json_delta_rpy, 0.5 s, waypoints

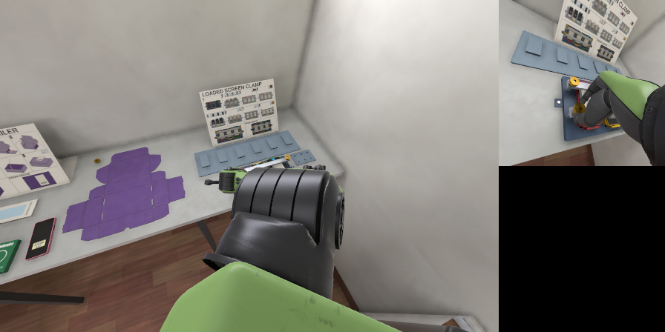R 305 -463 73, 0 0 -100, 19 -98 0, 11, tips 15 29 124, 15 66 125, 7 45 63, -10 43 56. Base. Head -68 53. Camera 78 -70 803, 23 -56 -79, -93 -37 0

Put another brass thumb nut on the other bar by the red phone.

{"arm": {"position": {"x": 0.0, "y": 0.2, "z": 0.0}, "grip": 0.15, "thumb": {"thumb_x": -0.1, "thumb_y": -2.9, "thumb_z": 0.1}, "index": {"index_x": -0.3, "index_y": 2.5, "index_z": 0.2}, "middle": {"middle_x": 0.0, "middle_y": 0.0, "middle_z": -0.1}, "ring": {"ring_x": 0.0, "ring_y": 0.1, "ring_z": 0.0}}, "head": {"pan": 0.1, "tilt": 0.0}}
